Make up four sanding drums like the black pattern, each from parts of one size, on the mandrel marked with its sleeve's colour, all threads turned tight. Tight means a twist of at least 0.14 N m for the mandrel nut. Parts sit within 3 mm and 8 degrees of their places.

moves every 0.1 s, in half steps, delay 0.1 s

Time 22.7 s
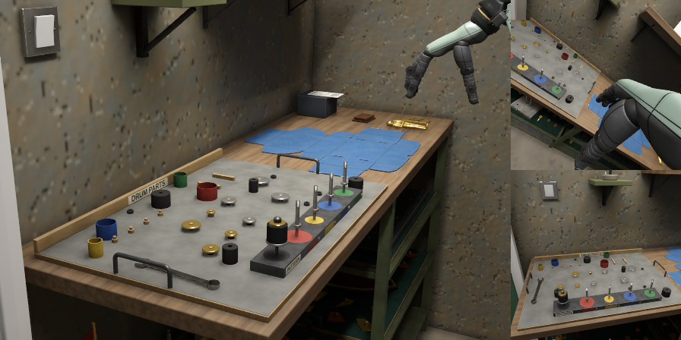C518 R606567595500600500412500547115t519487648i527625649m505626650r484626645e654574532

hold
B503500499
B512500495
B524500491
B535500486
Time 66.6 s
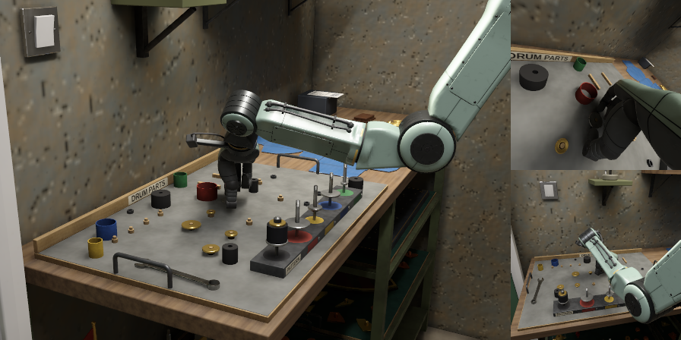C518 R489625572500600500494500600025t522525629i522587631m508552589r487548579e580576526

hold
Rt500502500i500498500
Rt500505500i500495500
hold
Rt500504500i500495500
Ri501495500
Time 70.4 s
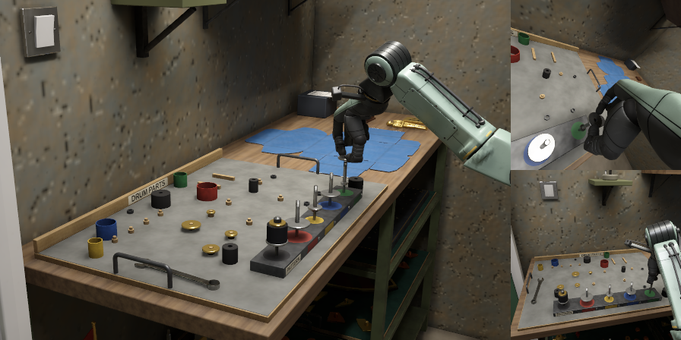C518 R553602580500600500477500597015t523532629i523579631m508554575r486552567e630587515

hold
hold
R500508500
R499516498
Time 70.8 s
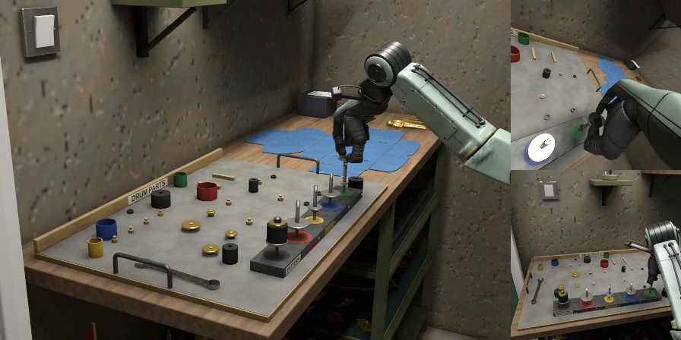C518 R553602580500600500477500597015t523532629i523579631m508554575r486552567e630587515

R500520497500498500500
R502524499
R500536500
R500544500
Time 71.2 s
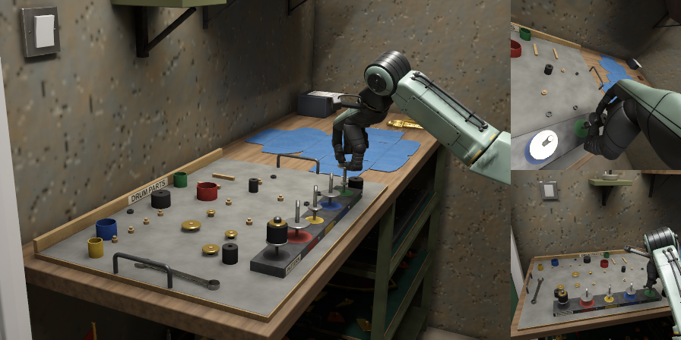C518 R553607580500600500476500597015t523532629i523579631m508554575r486552567e633587514

R500538500
R500528500
R500516500
hold
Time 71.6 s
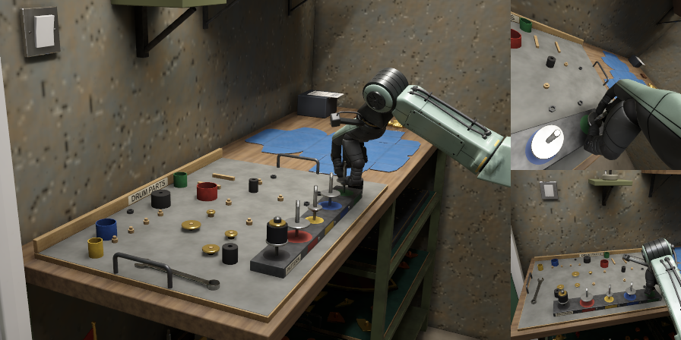C518 R553615580500600500476500597015t523532629i523579631m508554575r486552567e636586512

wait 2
Rt499502500i500495500
Rt500495509i498505511m500499502r500500501
Rt500481518i497525519m500499506r500498504
Rt497466519i496539516m500499510r500499506
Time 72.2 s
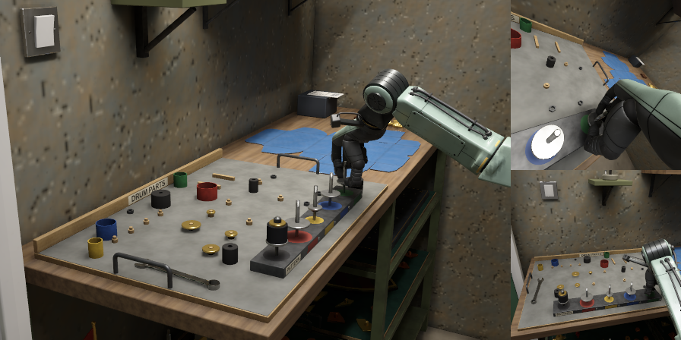C518 R553615580499600501476499597016t522531631i523579634m508554576r486552568e636586512

Rt498465510i499534506m500501509r500499506
Rm500500507r500499507
Rt500488498i501508498m500499505r500499506
Rt499493499i500504499r500498505
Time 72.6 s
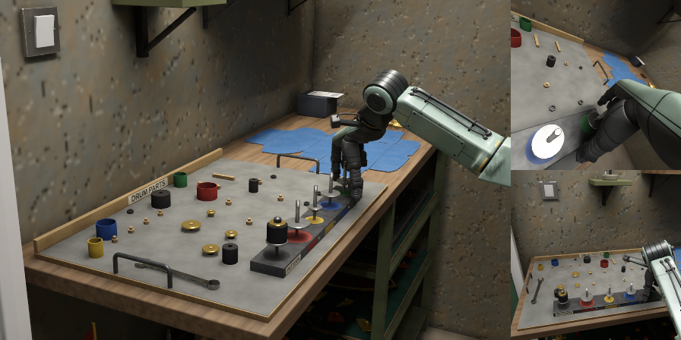C518 R553616580500600500476500597074t520493649i520621650m508554587r487550575e636586512

hold
Rt499503501i499496501
R500486500t500508501i500490501
R500468500t500511501i500489501
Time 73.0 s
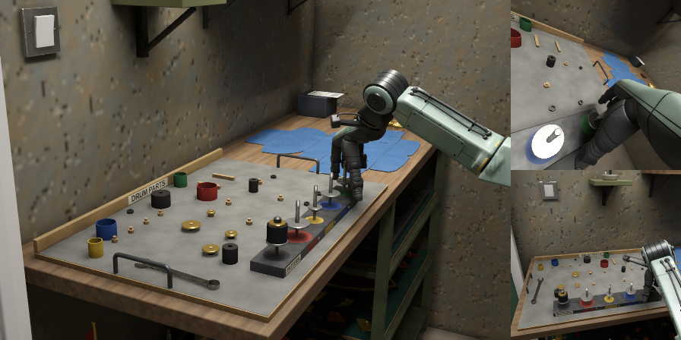C518 R553615580500600500476500597081t520488648i520624649m508552590r487548580e636586512

R492446499500498500500t500511500i500490500
R480426498500494500500t500510500i500490500
R458430496499486498500t500510500i500490500
R430448494499476498500t500511500i500489500
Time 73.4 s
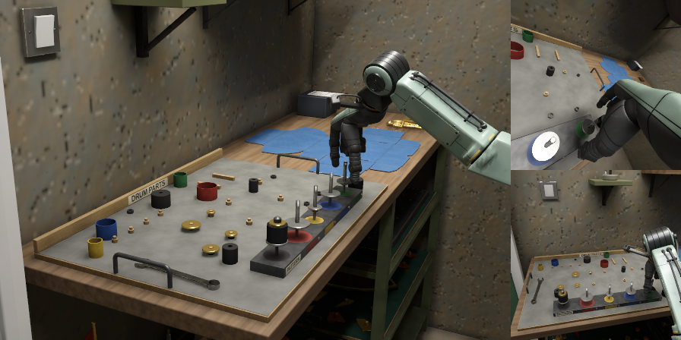C518 R551604580499600501474499597059t520502649i519609650m508552590r487548580e631587515

R409472491499470498500t500511500i500489500
R402492489500466500500t500510500i500489500
R399504489498464501500t500509500i500495500
R396506488498464501500t500502500i500496500
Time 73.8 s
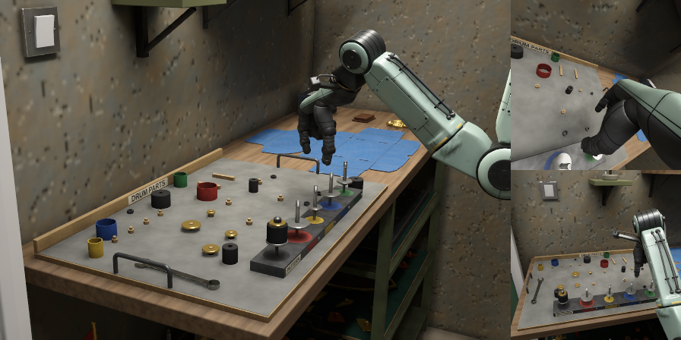C518 R533597578501600500454500589039t520515649i520595650m508552590r487548580e616586522

R396506488500464503500t500502500
R396508488500464503500t500499500i500499500
R397508490500464503500t500508499i501492499m500500498r500500498
R397508490500464503500t500501500i500499500m500501500r500501500
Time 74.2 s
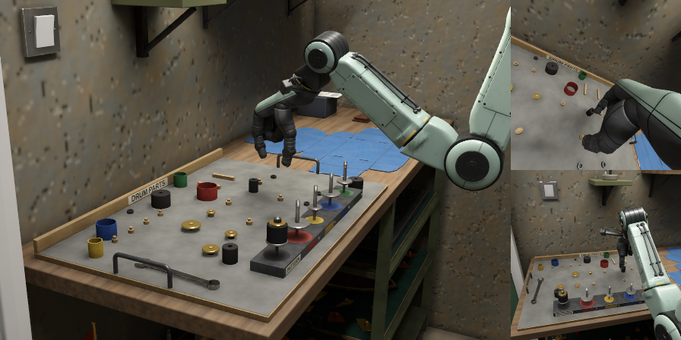C518 R510598575501600500431501573034t520519649i520591650m508552590r487548580e602584528

R399508489500464503500t500504500i500497500
R396508488500464503500t500499500i499503500m500500501r500500501
R397508490500464503500
R397508490500464503500i500502500
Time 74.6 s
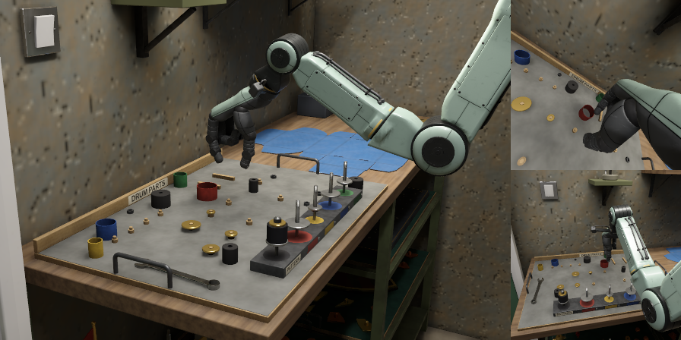C518 R487600573501600500414501551029t520522649i520589650m508553589r487549580e587578533

R399510489498466501500
R399512489498466501500
R409520491500468503500
R423530492501474504500
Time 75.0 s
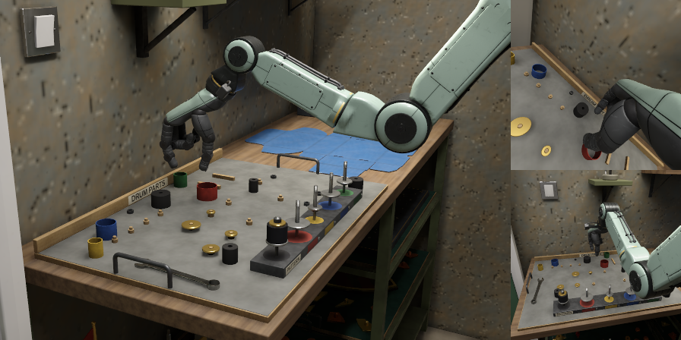C518 R464602570502600500403502526030t520522649i520590650m508552589r487548580e570569538

R451532494500484503500
R477528498500492503500
R494520500
R500512500
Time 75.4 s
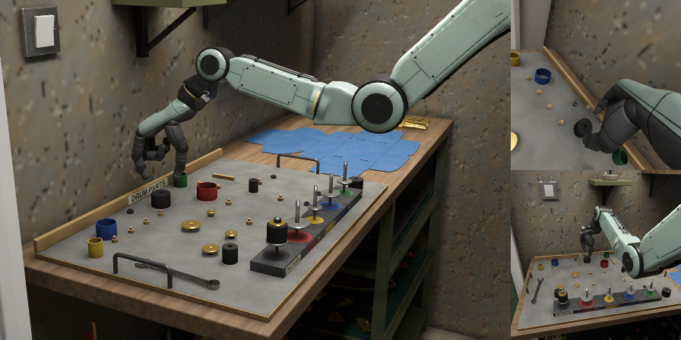C518 R452608569501600500401501512030t520522649i520590650m508552589r487548580e562562541

hold
hold
hold
hold
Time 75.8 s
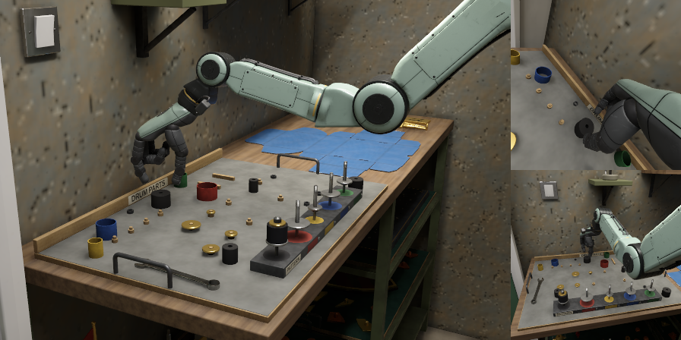C518 R452609569500600500401500512030t520522649i520590650m508552589r487548580e562562541

hold
R501514502
R501526502
R500534500
R500532500
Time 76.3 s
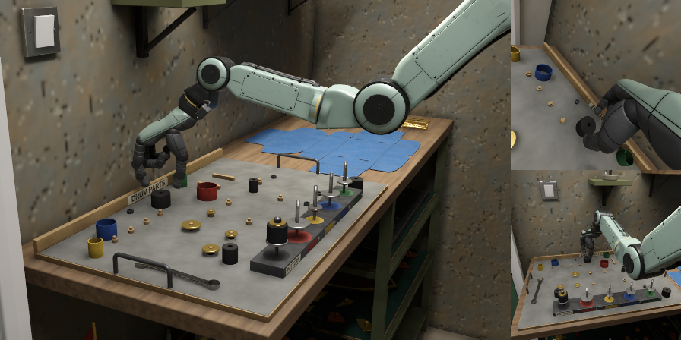C518 R452612569500600500401500512030t520522649i520590650m508552589r487548580e563562541

R500526500
R500516500
hold
hold
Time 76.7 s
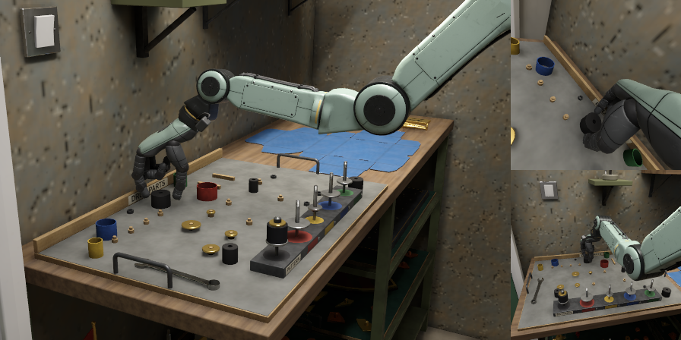C518 R452618569500600500401500512030t520522649i520590650m508552589r487548580e563563541

Rt500502500i500499500
Rt500505500i500496500
hold
Rt500504500i500496500
Rt500504500i500496500
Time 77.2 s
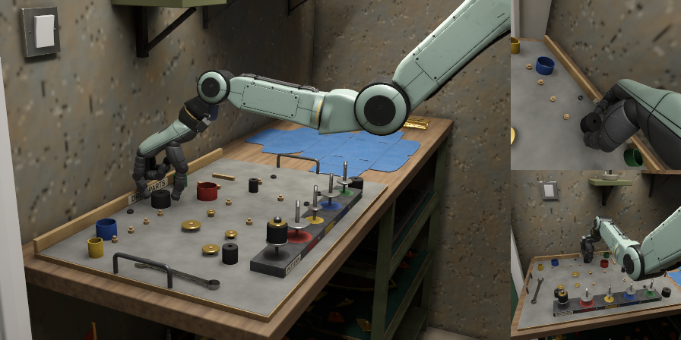C518 R452618569500600500401500512025t520525649i520588650m508552589r487548580e563563541

Ri500496500
Rt500499500i499500500
Rt500502499i500498499r500500499
Rt500507499i501494499m500500497r500500497
Rt500510498i501491498m500500496r500500496
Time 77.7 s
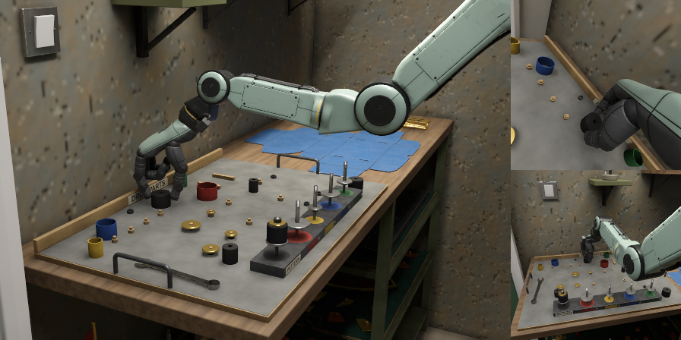C518 R452618569500600500401500512023t520527649i520586650m508552589r487548580e563563541

hold
Rt501509498i501491498m500500496r500500496
Ri501491499m500500496
R500500500m500500496r500500497
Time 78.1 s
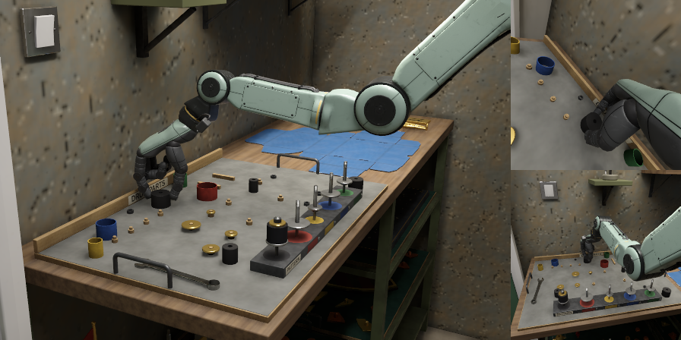C518 R452618569500600500401500512020t520529648i520584649m508552585r487548575e563563541

Rm500500496r500501497
R502498499
R506486498m500500496r500501497
R514472491
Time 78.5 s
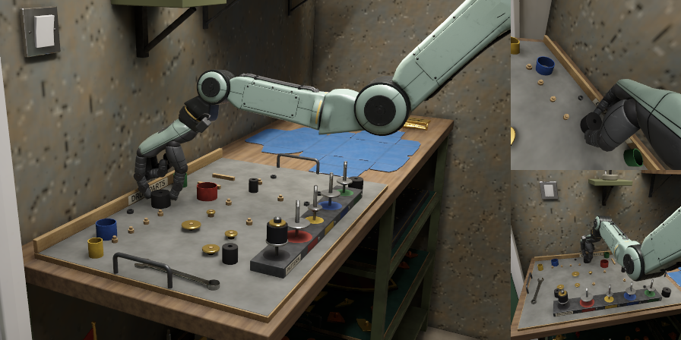C518 R452618569500600500401500512020t520529648i520584650m508552580r487549571e563563541

R533464477m500501497r500501497
R553464463
R566466454
R577470445r500501499
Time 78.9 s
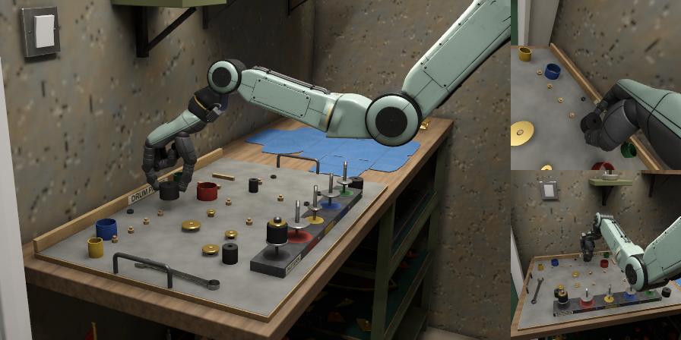C518 R459611564500600500401500512021t520529648i520584650m508553576r487550568e569568537

R580474443499498498500
R580476443
R580478443
R582478442
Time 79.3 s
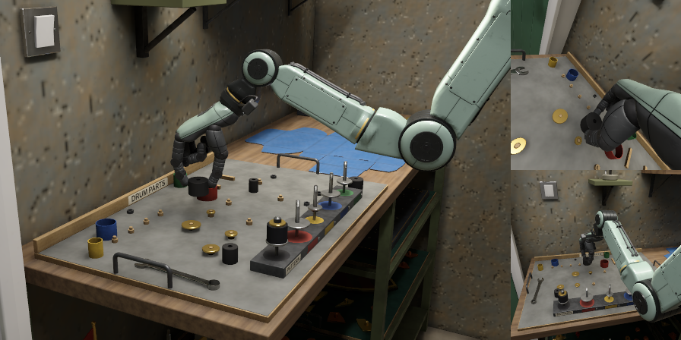C518 R476604552499600500401499511021t520529648i520584650m508553576r487551567e584578530

R583476443
R582476442
R580476443
R580476443
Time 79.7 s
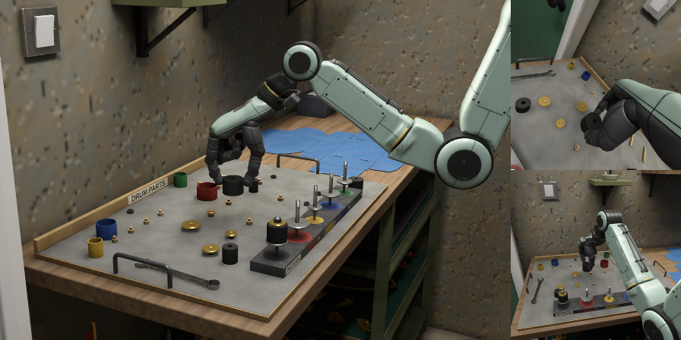C518 R494599539499600500401499511021t520529648i520584650m508553576r487551567e599583524

R582476442
R581478444
R572480449
R562486455
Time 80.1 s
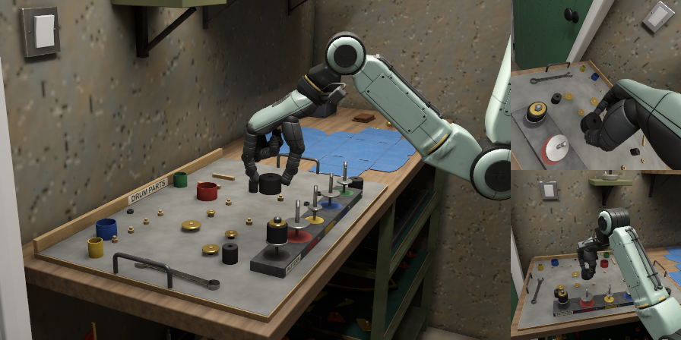C518 R512594527499600500401499511021t520529648i520584650m508553576r487551567e613586519

R542498469
R521510485
R508512494
R503506497
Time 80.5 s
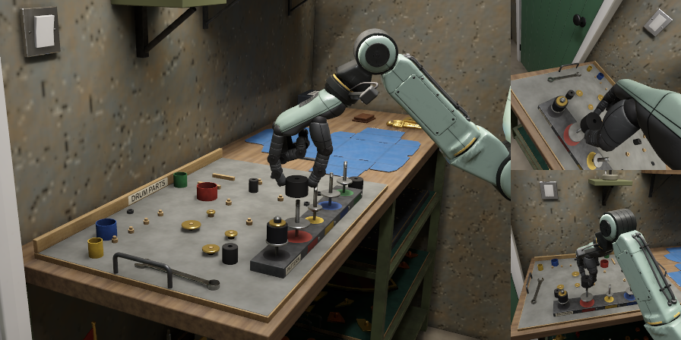C518 R522593520500600500401500511021t520529648i520584650m508553576r487551567e621587518

R502502499
hold
hold
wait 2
R500506500
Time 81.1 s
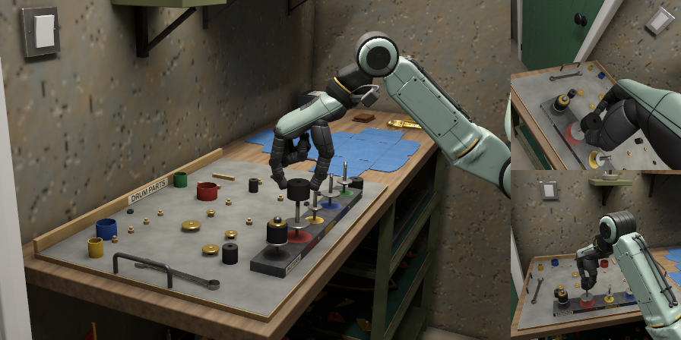C518 R522594519500600500401500511021t520529648i520584650m508553576r487551567e622587518

R500512500
R500518500
R500524500
R500534500
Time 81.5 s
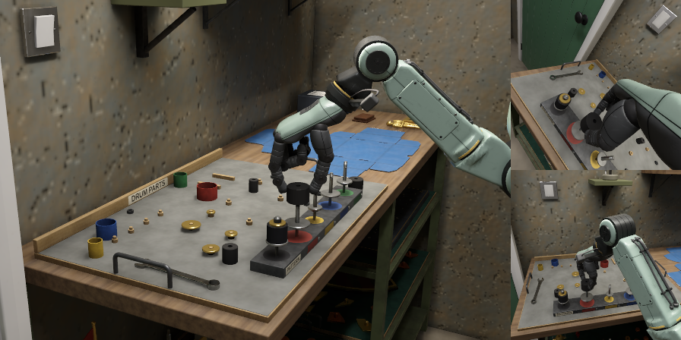C518 R522596519500600500401500511021t520529648i520584650m508553576r487551567e624587518

R502540499
R502536499
R500524500
R500514500
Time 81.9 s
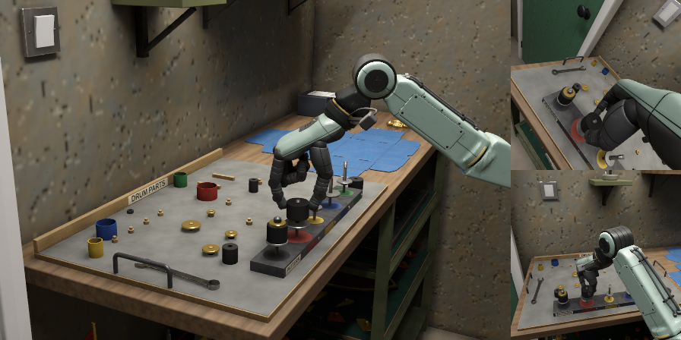C518 R522604519500600500401500511021t520529648i520584650m508553576r487551567e629587518

hold
hold
hold
Rt500504499i501495499
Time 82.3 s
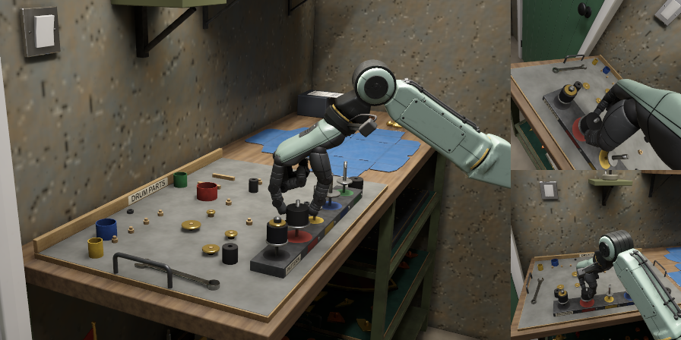C518 R522606519500600500401500511021t520529648i520584650m508553576r487551567e630587518

Rt499500500i500499500
Rt500499500i500501500
hold
Rt501499500i500501500
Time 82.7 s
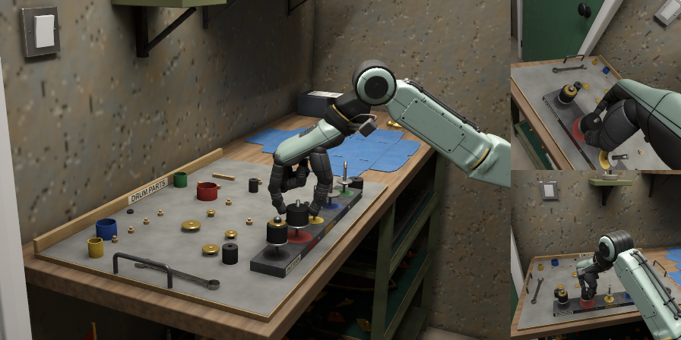C518 R522606519500600500401500511023t519527648i520585650m508553576r487551567e630587518

Rt500499500i500501500
Rt500497500i500504500
Ri500503500
Rm500499504r500499504
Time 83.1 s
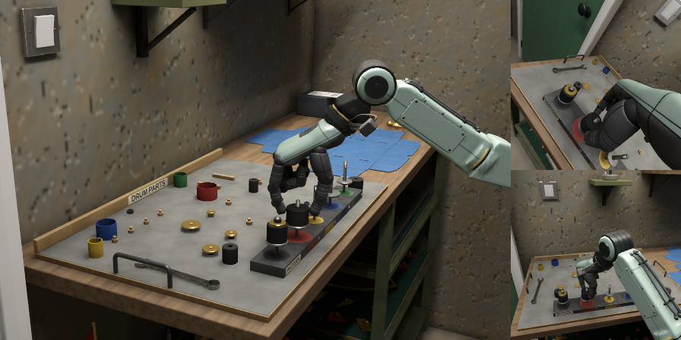C518 R522606519500600500401500511025t520526648i520587650m508553576r487551567e630587518

Rt500498500m500499508r500497507
Rm500498509r500497508
Rm500500507r500499507
Rm500501506r500500505
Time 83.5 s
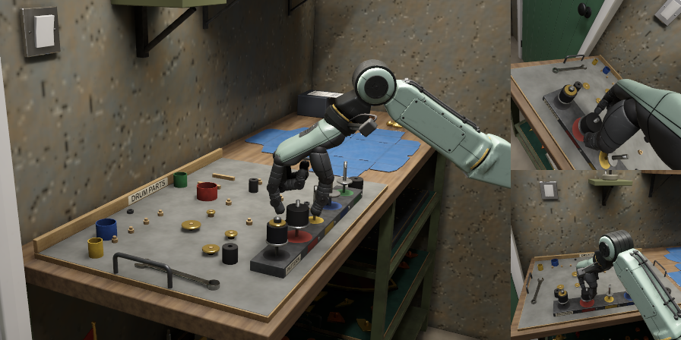C518 R522606519500600500401500511028t519523648i519589650m508552583r487548574e630587518

Rr500500504
hold
R500490503
R500474506
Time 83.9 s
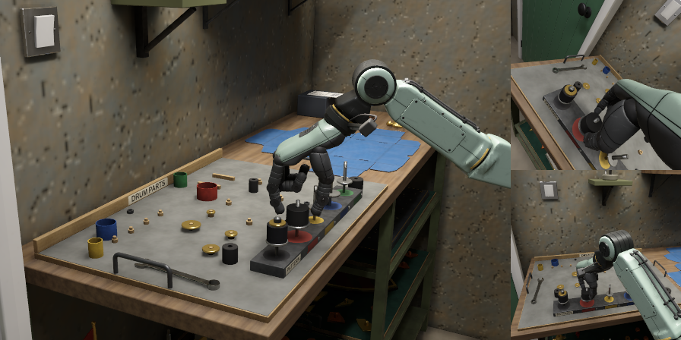C518 R522606519500600500401500511029t519523648i520590650m508553589r487548579e630587518

R494462521500502500500t500503501i500496500
R486460546500506500500t500504501i500495500
R479472571500508500500t500504500i500495500
R476492589500508500500t500505500i500495500
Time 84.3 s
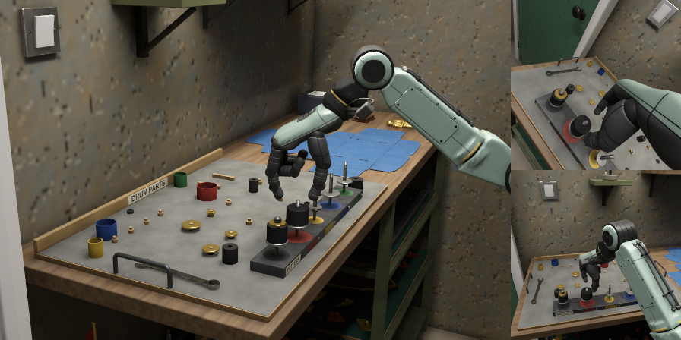C518 R521598525500600500401500513025t520525649i520587650m508553589r487548580e624587518

R475508597500510500500t500501500i500498500
R473514599502512499500t500507499i501493499m500500499r500500499
R472516597502510499500t500501500i500498500m500500501r500501500
R472516597503510500500t500503499i500497499m500500501r500501500
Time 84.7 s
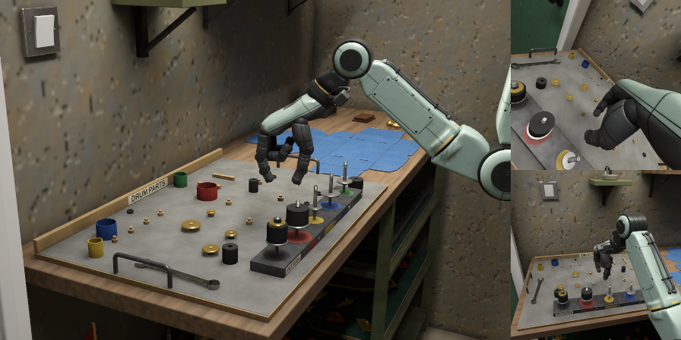C518 R515599545500600499402500520019t520529649i520582650m508553589r487548580e615586521

R473518599501510502500t500511498i501490498m500500498r500500498
R473518599501510502500t500501500i500499500m499500500r500499500
R475516597503510500500t501506499i501494499m500500498r500500499
R474516596503512500500t500494501i499506501m500500502r500500501
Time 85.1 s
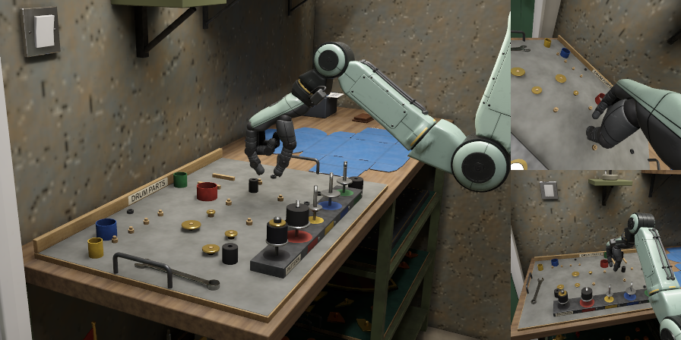C518 R509603568500600499404501527007t520537647i521574649m508553588r487548578e606585528

R474518590501510502500r500500501
R476518580501508502500
R481518561503506500500
R488516536503504500500
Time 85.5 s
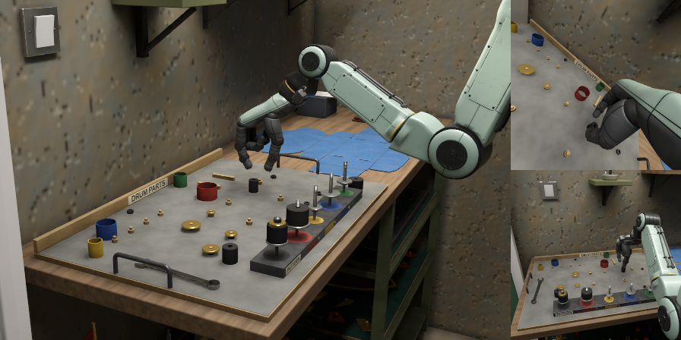C518 R504606588500600499406501534015t520532648i520580650m508553590r487548579e599582537

R496512517
R498508504501502502500
hold
hold
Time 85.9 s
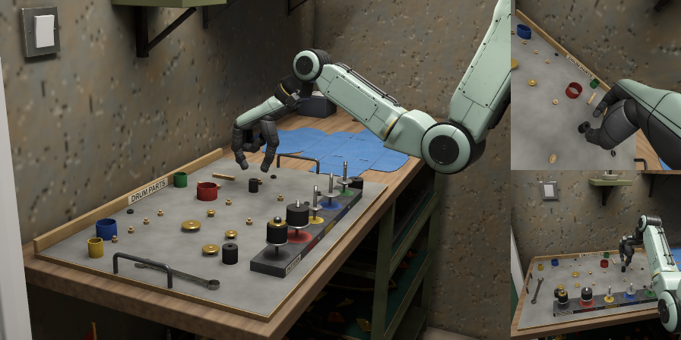C518 R502609593500600500407500536015t520532648i520580650m508553590r487548580e597581539

R500500500
hold
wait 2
R500522500
R500542500
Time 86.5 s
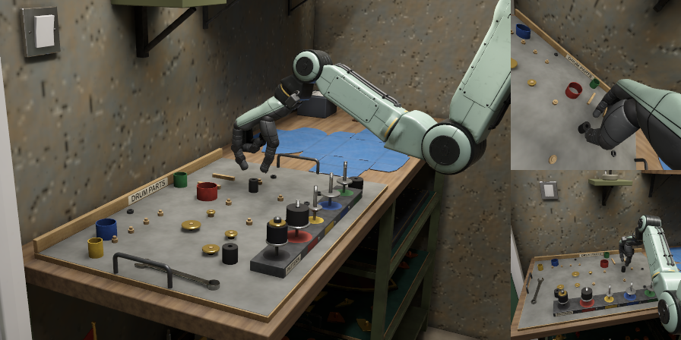C518 R502610593500600500407500537015t520532648i520580650m508553590r487548580e597581539

R500542500
R500530500
R500514500
hold
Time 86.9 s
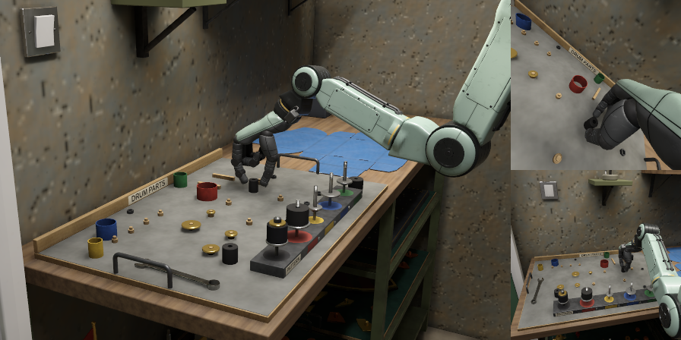C518 R502618593500600500407500537015t520532648i520580650m508553590r487548580e599582537

hold
Rt500503500i500498500
Rt500505500i500497500
Ri500496500
Rt500504500i501496500
Rt500503500i501496500
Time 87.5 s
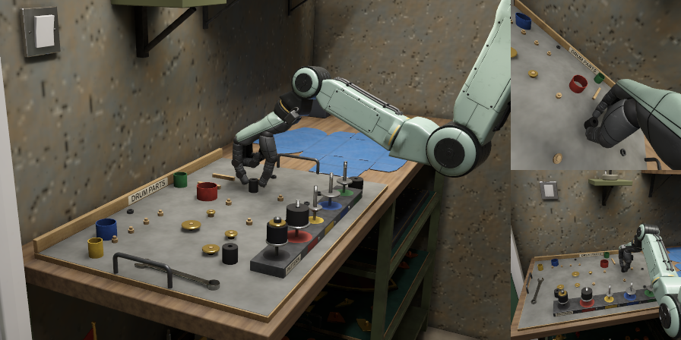C518 R502618593500600500407500537010t520536648i521577650m508553590r487548580e599582537

Rt500503500i501496500
Rt500501500i500499500m500500499
Rt500505498i500496498m500500497r500500498
Rt501509497i501492497m500499496r500500496
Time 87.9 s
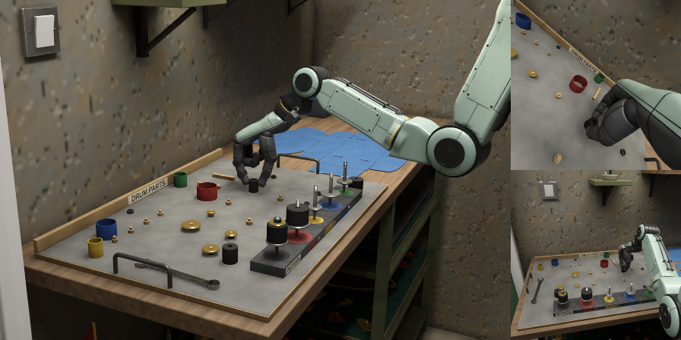C518 R502618593500600500407500537008t520537649i521575650m508553590r487548580e599582537

Rm500500496
Ri501492498m500500496r500500496
Rm500500496r500500497
Rm500500496r500500497
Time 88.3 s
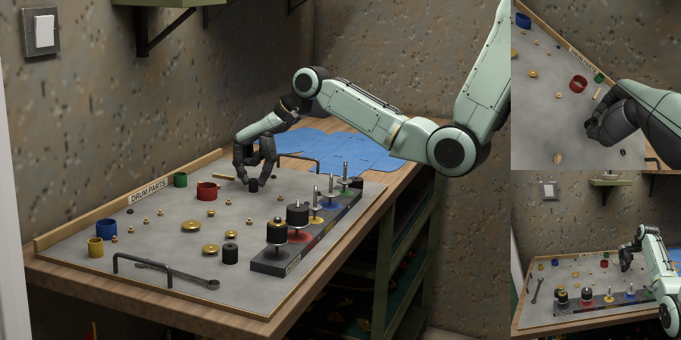C518 R502618593500600500407500537006t520538648i521574649m508553585r487548575e599582537

Rm500500496r500501497
hold
R502492496m500500496r500501497
R505478493
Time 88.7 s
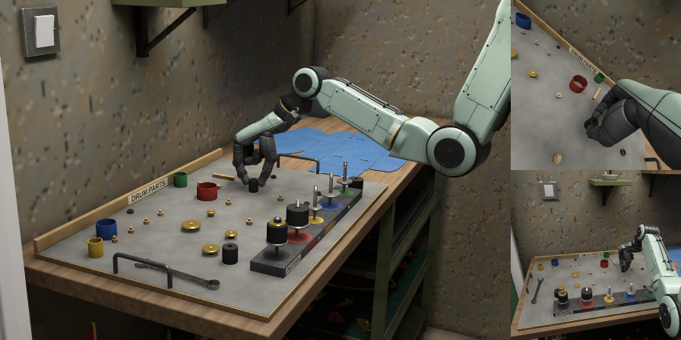C518 R502618593500600500407500537006t520538648i521575649m508553580r487549571e599582537

R513466478m500501497r500501497
R525456455500498500500
R537456435500496500500
R543460424500496500500t500507498r500502499
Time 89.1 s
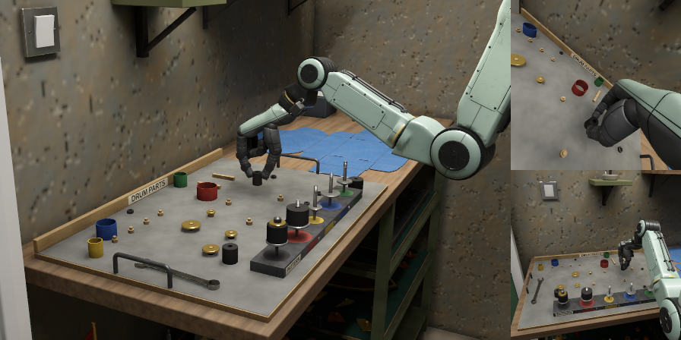C518 R505611588499600500407500536006t520538648i521575649m508554576r487550568e601583535

R547464419499496498500
R545468417499496498500
R545468417499496498500
R547468419499496498500
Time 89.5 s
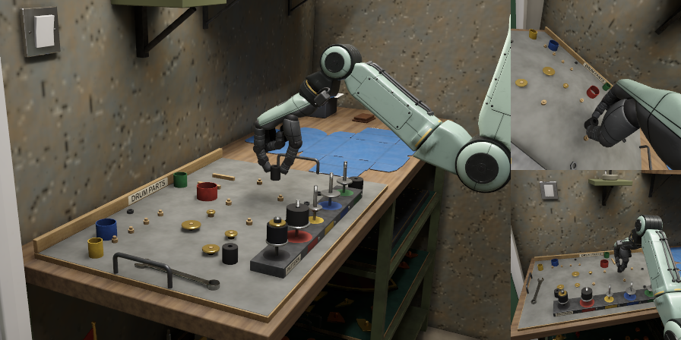C518 R515603570499600501406499533006t520538648i521574649m508554576r487552567e611586526

R547468419499496498500
R547468416499494498500
R543472421
R538480431497496497500
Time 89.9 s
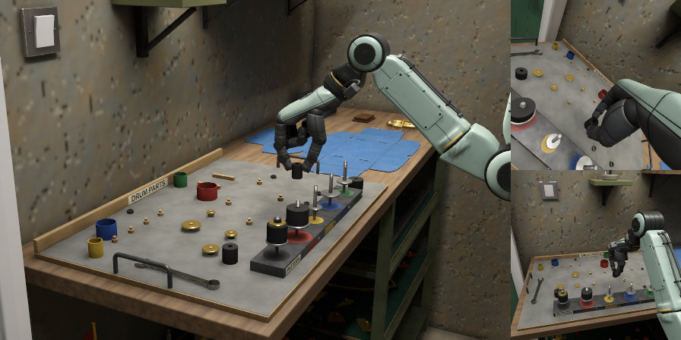C518 R526595552499600501405499530006t520538648i521574649m508554576r487552567e621587519

R530490449
R517502470
R507508484
hold
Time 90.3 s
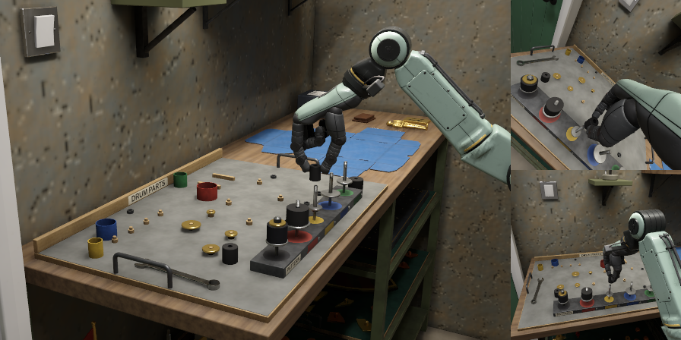C518 R532593540500600500404500529006t520538648i521574649m508554576r487552567e628587517

R502502499
hold
hold
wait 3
R497506500
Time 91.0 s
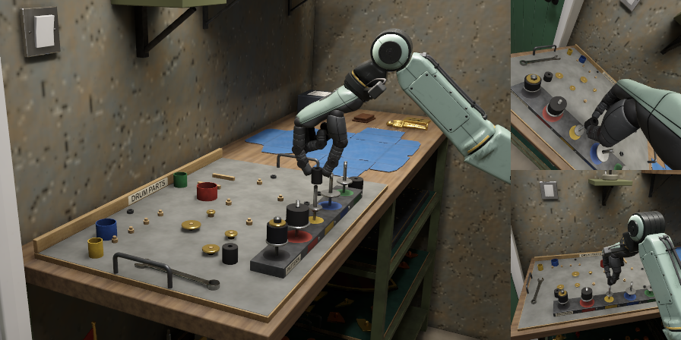C518 R533594540500600500404500529006t520538648i521574649m508554576r487552567e629587517

R497512500
R500518500
R500524500
R500534500
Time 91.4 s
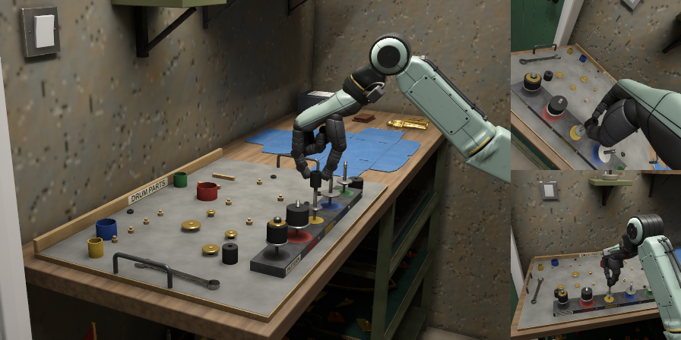C518 R532596539501600500404501529006t520538648i521574649m508554576r487552567e631587516

R500542500
R500536500
R500526500
R500514500
